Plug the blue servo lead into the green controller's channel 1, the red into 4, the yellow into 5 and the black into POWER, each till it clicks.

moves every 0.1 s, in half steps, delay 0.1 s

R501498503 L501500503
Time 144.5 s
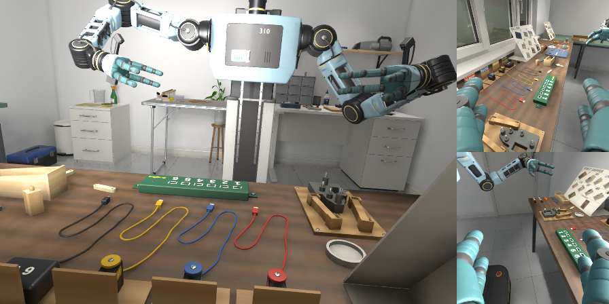C516 R439508458593527476476497403112t519434631i519566631m481566631r481434631e396450534 L576503409407518469468498595112t519566631i519434631m481434631r481566631e617523495

B503503496
B512509486
R503500499 L503500499 B523517472
B535525459
B544531449
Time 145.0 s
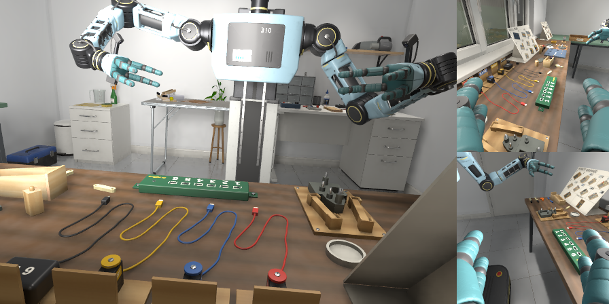C516 R439508456592526471470497405112t519434631i519566631m481566631r481434631e399450534 L573503400405518474473498596112t519566631i519434631m481434631r481566631e618523487

B550535442
B552537439
B550536441
B546532446
B538527455
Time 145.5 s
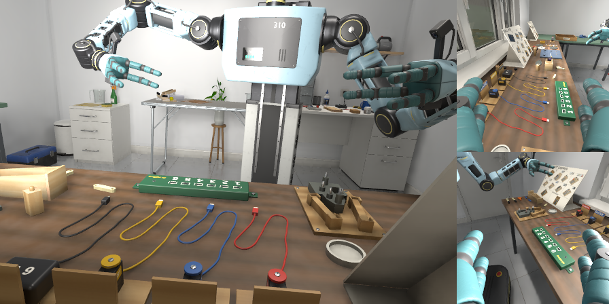C516 R437508446584527453452497412112t519434631i519566631m481566631r481434631e414450531 L557503364402518494493497600112t519566631i519434631m481434631r481566631e619523442

B528521466
B516513480
hold
hold
hold
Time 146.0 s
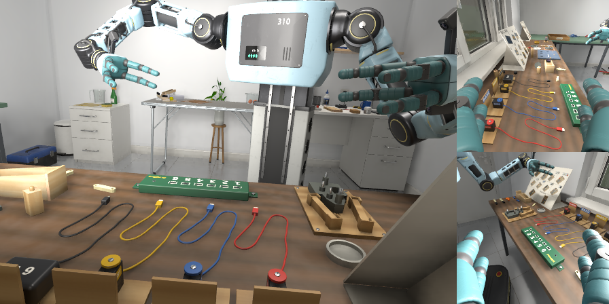C516 R436508442580527446444497417112t519434631i519566631m481566631r481434631e421450529 L548503351402518502502498600112t519566631i519434631m481434631r481566631e616523419

hold
hold
hold
hold
hold
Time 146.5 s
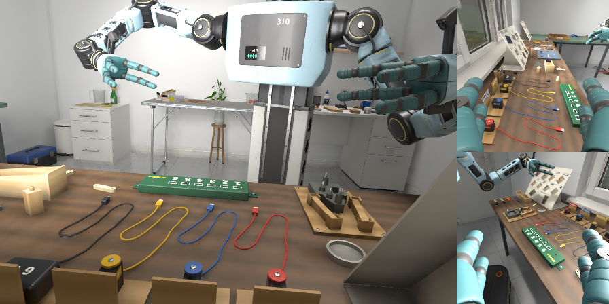C516 R436508443580527446445497417112t519434631i519566631m481566631r481434631e421450529 L548503351402518502502498600112t519566631i519434631m481434631r481566631e616523419

hold
hold
R502500501
R502508501e500510500 L502508501e500508500
R502524501e500526500 L502524501e500524500
R502540501e500542500 L502542501e500542500
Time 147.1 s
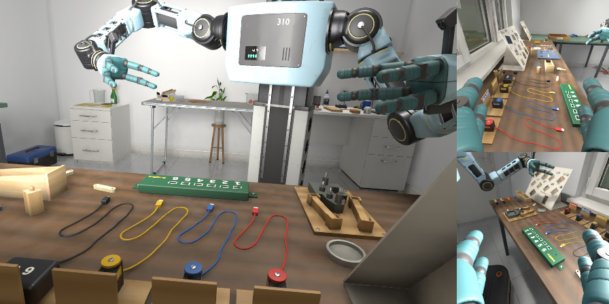C516 R436509443580527446445497417112t519434631i519566631m481566631r481434631e421450529 L548504351402518502502498600112t519566631i519434631m481434631r481566631e616523419

R502550501e500552500 L502550501e498552499
R502546501e500550500 L502546501e499550497
R501532503 L501530503
hold
hold
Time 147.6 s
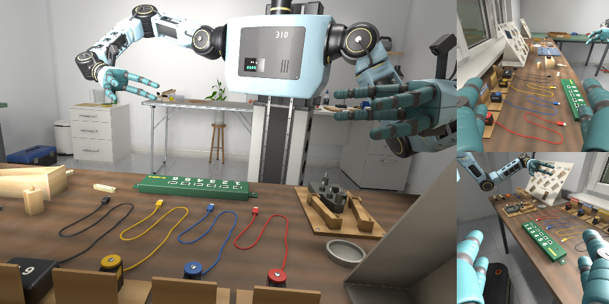C516 R436517443580526446445497417112t519434631i519566631m481566631r481434631e421459529 L548512351402518502502498600112t519566631i519434631m481434631r481566631e616532419

L502502501
R502500501
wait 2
Lt500497500i500502500m500502500r500498500
Lt500491501i500504500m500504500r500496500
Lt500490501i500517505r500483505
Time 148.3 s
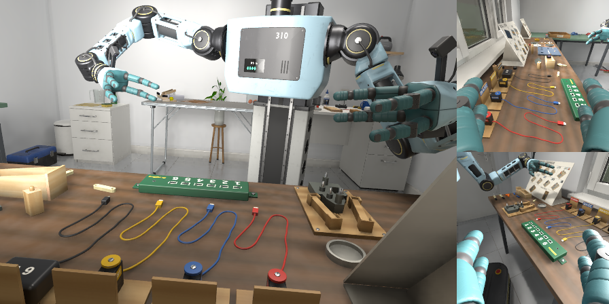C516 R436517443580527446445497417112t519434631i519566631m481566631r481434631e421459529 L548512351402518502502498600112t519565631i519434631m481434631r481566631e616532419

Lt500489500i500517504m500505500r500483504
Lt500489500i500517504m500506501r500483504
Lt500489499i500517502m500507501r500483502
Li500517501m500507501r500483501
Li500517500m500506500r500483500
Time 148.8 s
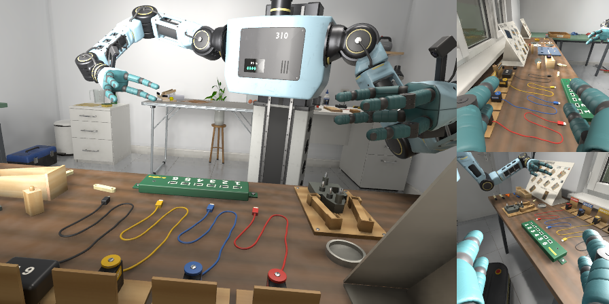C516 R436517443580527446445497417112t519434631i519566631m481566631r481434631e421459529 L548512351402518502502498600078t519549632i519454636m481442632r481546636e616532419

Li500517499m500506500r500483499
Li500517498m500506500r500483498
Li500517497m500506499r500483497
Li500517496m500506499r500483496
Li500516495m500505499r500484495
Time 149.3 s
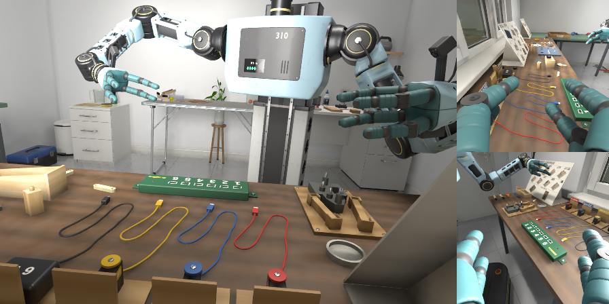C516 R436517443580527446445497417112t519434631i519566631m481566631r481434631e421459529 L548512351402518502502498600050t519545631i519478635m481451632r481522635e616532419

Li500516494r500484494
Li500515494r500485494
Li500515493r500485493
L503498502i500514492r500486492
Li500511492r500489492
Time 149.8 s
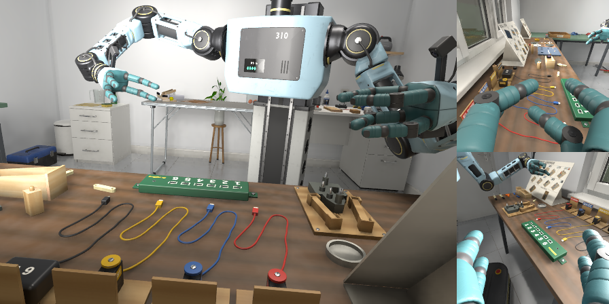C516 R436517443580527446445497417112t519434631i519566631m481566631r481434631e421459529 L548512351402518502502498600028t519545631i519500627m481455631r481500627e616532419

Li500508493r500492493
L502500504i500505494r500495494
Li500504494r500496494
Li500504495r500496495
Li500503495r500497495
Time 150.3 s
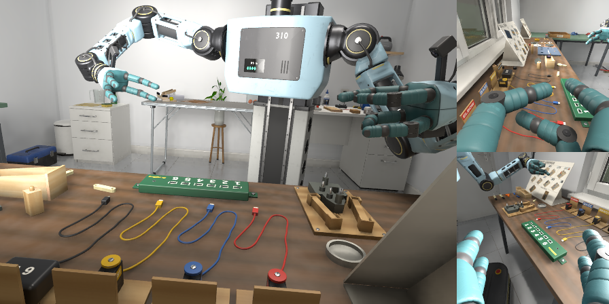C516 R436517443580527446445497417112t519434631i519566631m481566631r481434631e421459529 L548512351402518502502498600016t519545631i519513617m481455631r481487617e616532419

Li500503495r500497495
Li500502495r500498495
L501508506500498500500i500502495r500498495
L500520514501494503500i500502495r500498495e509510527
L502538527501490503500i500502495r500498495e515516550
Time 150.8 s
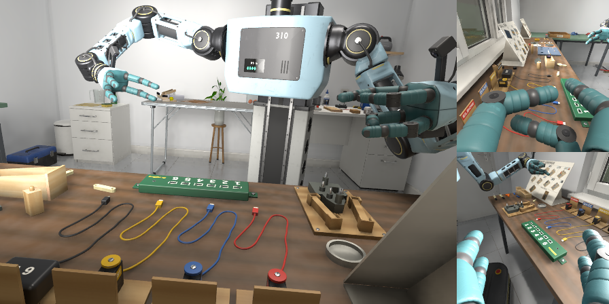C516 R436517443580527446445497417112t519434631i519566631m481566631r481434631e421459529 L548512351402518502501498600012t519545631i519517610m481455631r481483610e616532420

L503554540501486506500i500502495r500498495e525518576
L508566555502480504500i500502495r500498495e532516602
L513574568502476504500i500501495r500499495e540510623
L521576578502470501500i500501495r500499495e544498642
L529572585501468498500i500501495r500499495e547480652
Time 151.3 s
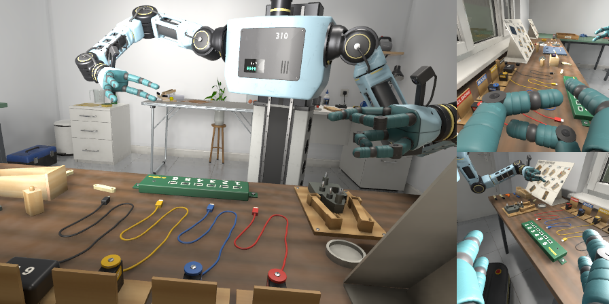C516 R436517443580527446445497417112t519434631i519566631m481566631r481434631e421460529 L549521357401516493493497600009t519545631i519519604m481455631r481481604e621536435

L535564589500466496500i500501495r500499495e547462656
L540552590502466494500i500500495r500500495e546442653
L542540586501466491500i500500495r500500495e541428643
L542528579500470488500i500500496r500500496e535420627
L539518568500474488500e529418607
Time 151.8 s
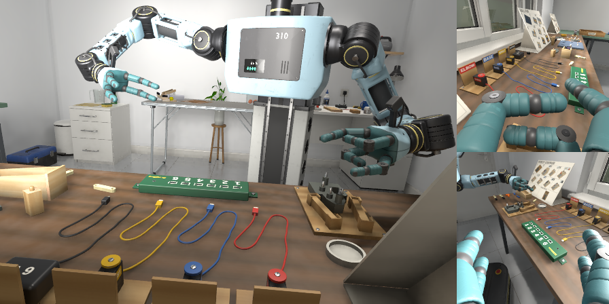C516 R436517443580526446445497417112t519434631i519566631m481566631r481434631e421460529 L555535375407518469468497595008t519545631i519520596m481455631r481480596e630529464

L534512555500478488500e522426583
L523506541499484490500e516440560
L516502527500490493500e509460537
L509500513e504478519
Le502492508
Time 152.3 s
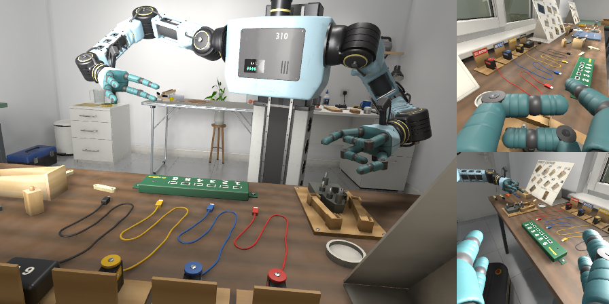C516 R436517443580526446445497417112t519434631i519566631m481566631r481434631e421460529 L561537385414525456454500589008t519545631i519520594m481455631r481480594e634515481

hold
hold
hold
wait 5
R500498486493506500500
R495496456478518498500
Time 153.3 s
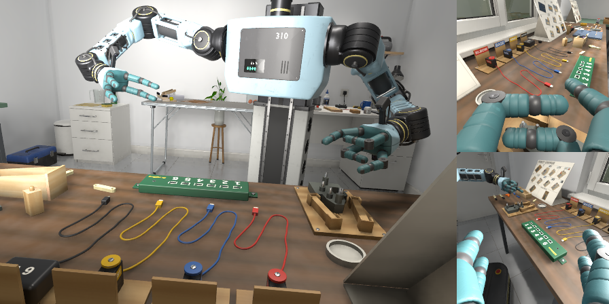C516 R436517443580526446444497417112t519434631i519566631m481566631r481434631e421460529 L562537386414526456454500589008t519545631i519520594m481455631r481480594e634514482

R484494414460536496500
R471496372445558493500
R455504338441580493500
R448522319450594492500
R457552315474598488500
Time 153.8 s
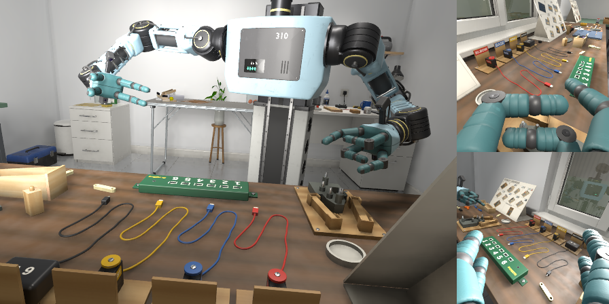C516 R430516422559504420422478441112t519434631i519566631m481566631r481434631e418472529 L562537386414526456454500589008t519545631i519520594m481455631r481480594e634514482

R492588321504586486500e503662436 L501502498
R548616336531562482500e514656419
R615624358550530482500e526642405
R672614387556498484500
R700586419551474488500e539602411
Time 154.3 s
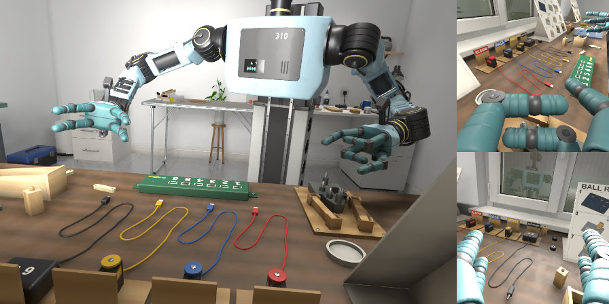C516 R433533389518506402402488482112t519434631i519566631m481566631r481434631e419502517 L562538385414526456454500589008t519545631i519520594m481455631r481480594e634514481

R686554451540464490500e534574425
R640528474526466493500e526548445
R587512490e513524468 L501498503
Re505510484
hold
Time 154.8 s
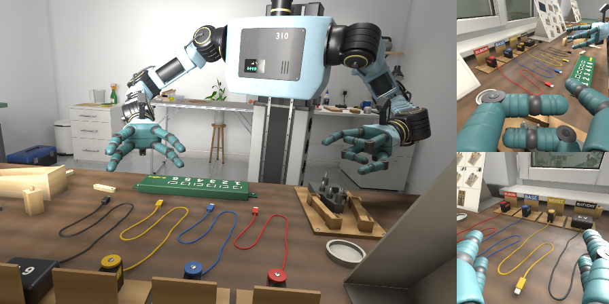C516 R461543380535525410407499464112t519434631i519566631m481566631r481434631e425517503 L562538385414526456454500589008t519545631i519520594m481455631r481480594e634514481

hold
R503498502
hold
R502498501502500501500t500505500i500495500m500495500r500505500
R508494498509496501500t500512500i500488500m500488500r500512500 L497500505501514498500e497514486
R516490494518492502500t500512500r500512500 L490502508503530499500e493534467
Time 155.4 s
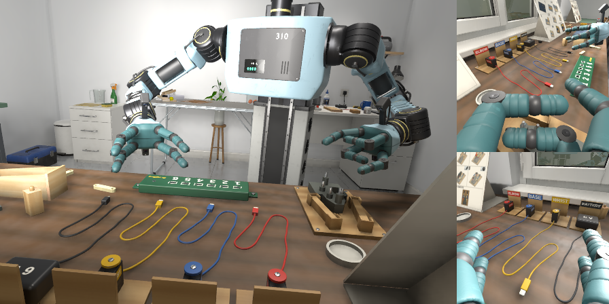C516 R464543380537526411408500462112t519435631i519565631m481565631r481435631e425517502 L562538385414526456454500589008t519545631i519520594m481455631r481480594e634514482

R523484491526490505500t500511500i500489500m500489500r500511500 L486502510504544498500e495546445
R525484490529490507500t500511500i500489500m500489500r500511500 L485504509505550496500e508540424
R525484490531490508500t500511500i500489500m500489500r500511500 L483502508505552496500
R525484490532490509500t500511500i500489500m500489500r500511500 L483502508504554493500
R525486490532492509500t500511500i500489500m500489500r500511500 L481502507504554493500
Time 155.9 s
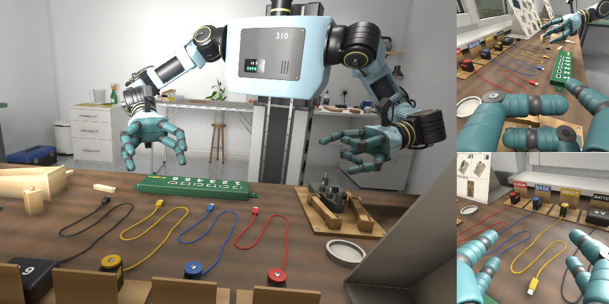C516 R468541378541540418410503457078t519454631i519548632m481548632r481452631e425517497 L559538387406528479478498597008t519545631i519520594m481455631r481480594e635521472

R528486490534492510500t500511500i500489500m500489500r500511500 L481504507504554493500
R528488490533496512500t500504500i500489500m500489500r500511500 L480504506504552493500
R528488490533498512500t500505500i500495500m500495500r500505500 L477504506504552493500
R527490491532500513500i500495500m500495500r500505500 L472504506503552492500
R525490490530502512500t500507498i500491498m500491498r500509498 L469504504501554491500
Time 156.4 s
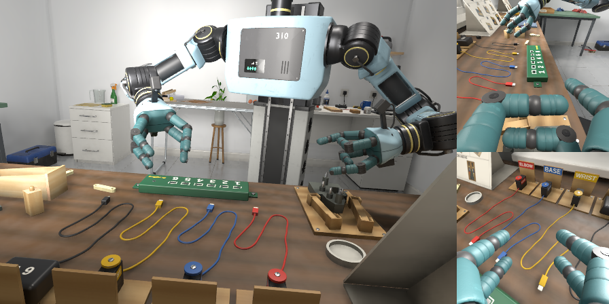C516 R473540376541559431411507454052t519465631i519534632m481534632r481466632e425515486 L555539389406532514513495599008t519545631i519520594m481455631r481480594e639522451

R524492492530506512500t500502500i500498500m500498500r500502500 L459504505502552489500
R524492492530508512500 L448506507501550487500
R523494494529510514500 L426510514500530481500
R523496494529512514500t500499500i500501500m500501500 L408514521500508478500
R520496494527516513500 L404514526500482478500
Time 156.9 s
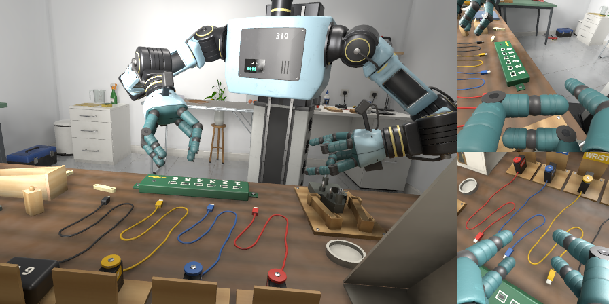C516 R477539375534574442410509458045t519469631i519530631m481530631r481470631e428512474 L548541391417536543543492590008t519545631i519520594m481456631r481480593e637520428

R520496494527518513500 L413510525499464483500
R519496493526520512500 L428506523499452487500
R518498495526520512500 L439504520499448490500
R516500494524522511500 L447502516500446493500
R515500495525522509500 L451502514502444494500
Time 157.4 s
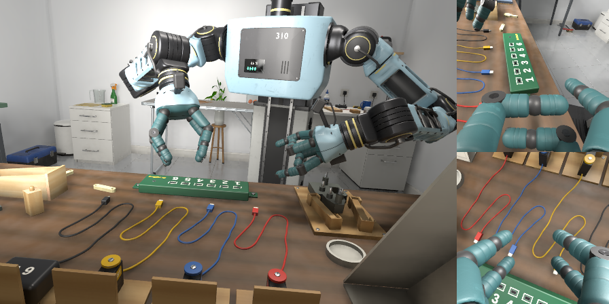C516 R481539373521587455404508471046t519469631i519531631m481531631r481469632e434509463 L530544395417548530526486596008t519545631i519520593m481456631r481480593e635521426

R513502494523522508500 L455500511500444496500
R513502494523524508500 L456500510502444497500
R512502496522524507500 L457498508501444498500
R512502496522524507500 L458498506501444498500
R511502498522524507500 L459496505501444498500
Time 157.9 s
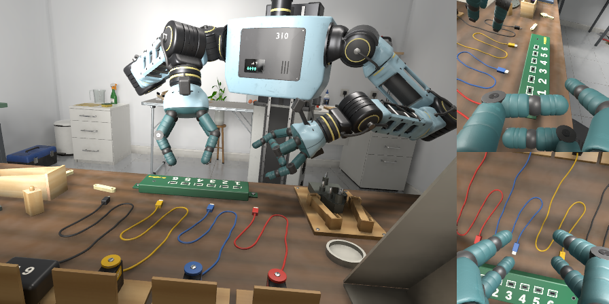C516 R483540372510594468401506488046t519469631i519531631m481531631r481469632e440506454 L521546396415552500490485598008t519545631i519520593m481456631r481480593e636523431

R509504497522526507500 L461496501501444498500
R509504497522526507500 L463496498501444498500
R509504497521526504500 L466498497502444497500
R512506496519524503500 L467498496504442498500
R517510496517522504500 L470498495504442498500
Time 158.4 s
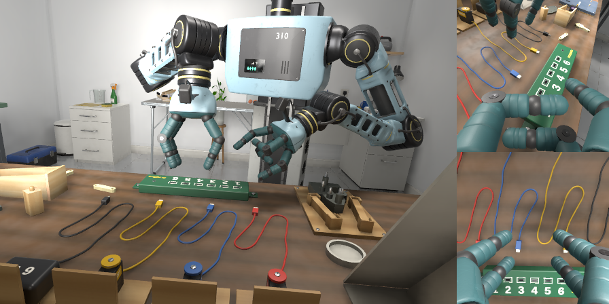C516 R485541371501598482400502505046t519469631i519531631m481531631r481469632e448503447 L514546395421555471457484589008t519545631i519520593m481456631r481480593e623536445

R527518496512514503500 L471498493504442498500
R535528494506508502500 L472498492504444498500
R538534493 L468502494503452499500
R534538496 L463506498503462499500
R523528498 L470506502500474500500
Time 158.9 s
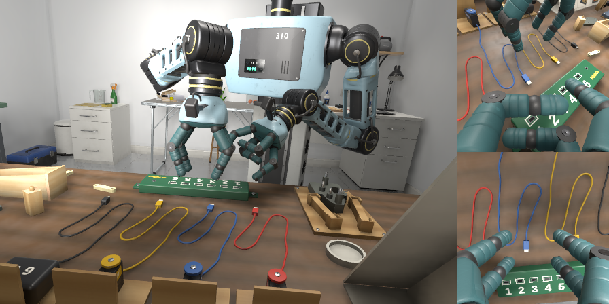C516 R490545370499600490401500515046t519469631i519531631m481531631r481469632e456502442 L508547393437557447428483567008t519545631i519520593m481456631r481480593e602543462

hold
L492500502
hold
R502500501
hold
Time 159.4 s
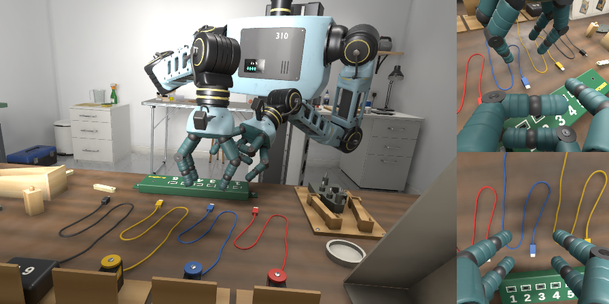C516 R493549369499599490401500515046t519469631i519531631m481531631r481469632e458503442 L504548393444557440421483559008t519545631i519520593m481456631r481480593e594544467

hold
hold
R501498503 L501498503
R502498504
hold
R501498503
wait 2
R501502503t500511500i500489500m500489500r500511500 L500500507500516500500
R501506503t500512500i500488500m500488500r500513500 L501500510501532498500
R501510503t500512500i500488500m500488500r500513500 L502502511501546498500e558504428
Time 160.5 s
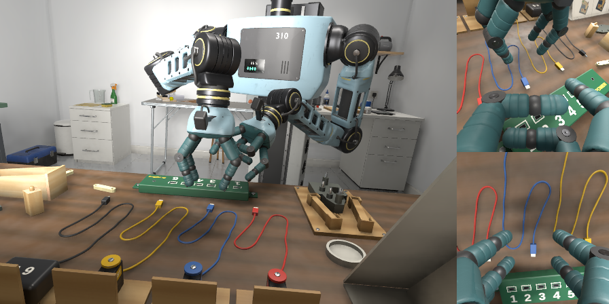C516 R493549369499599490401500515043t519470631i519530631m481530631r481470632e458503442 L504548393443557441422483560008t519545631i519520593m481456631r481480593e594544467

R500512500t500503499i500494498m500494498r500506498 L502502511503550499500e564502415
R499512502t500512496i500481493m500481493r500519493 L502502511502552501500
R499512502t500504499i500494498m500494498r500507498 L502502511503552499500
R501512503t500513496i500482493m500482493r500520492 L505502510503554499500
R501512503t500497502i500506503m500506503r500494503 L505502508503554499500
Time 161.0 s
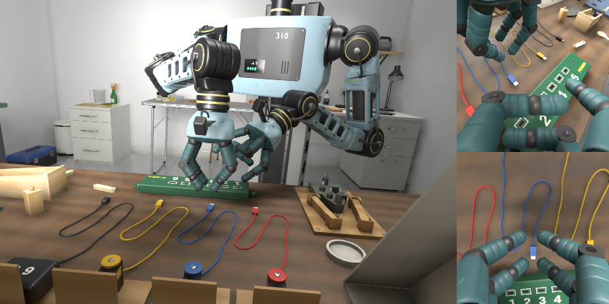C516 R493551369499599490401500515007t519487629i519510628m481510628r481490628e458504443 L504549395428558462444483581008t519545631i519520593m481456631r481480593e605544452

R501512503t500504499i500495499m500495499r500505499 L506502506503554499500
R499512502500502500500t500494503i500510505m500509504r500490504 L504500505503554499500
R499512502 L503502502501554498500
R499510502t500495502 L500502500501554498500
R499510502 L495504497501554498500
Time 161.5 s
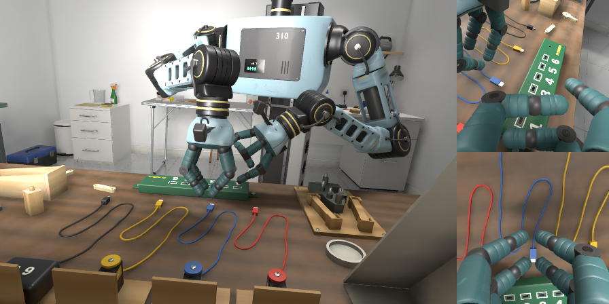C516 R493554369499599490401500516010t519486630i519512630m481512630r481488630e459505443 L505549397420559490475482595008t519545631i519520593m481456631r481480593e614540436

R499510502499500502500e498496499 L487508494504548498500
R499510502 L474510493505522496500
R499508502 L462512492505492496500
R501508503 L457510493502466497500
R501506503 L461508494502454497500
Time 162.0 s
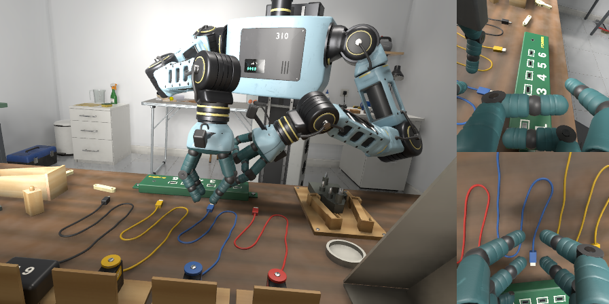C516 R493556369498599490401500516016t519484631i519516631m481516631r481484631e458505443 L502551396421561511498480598008t519545631i519520593m481456631r481480593e610538424

R501508503 L467506493501448498500
R499508502 L469504492501446498500
R499508502 L470502490501446498500
R499506502 L473502490501446498500
R501506503 L474502488500446500500
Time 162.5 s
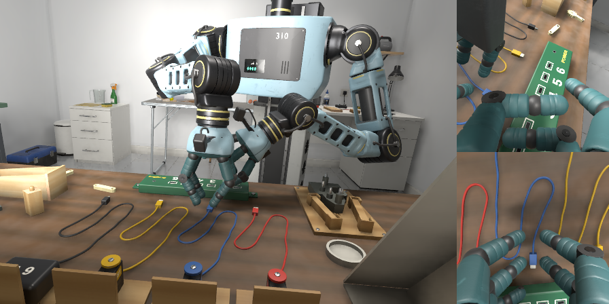C516 R493558369498599490401500516016t519484631i519516631m481516631r481484631e459506443 L495553394423562487467479592008t519545631i519520593m481456631r481480593e602543433

R501506503 L476504489500446500500
R501506503 L477504488500444500500
L478504486500448500500
R499504502 L475508484500460500500
R499504502 L473514483
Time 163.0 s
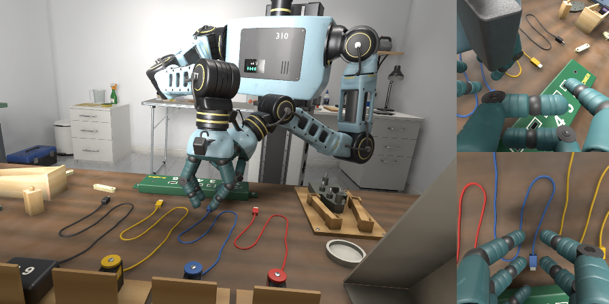C516 R493559369498599490401500516016t519484631i519516631m481516631r481484631e459506443 L490554390432563462437478575008t519545631i519520593m481456631r481480593e591546445

L478512486
hold
hold
hold
hold
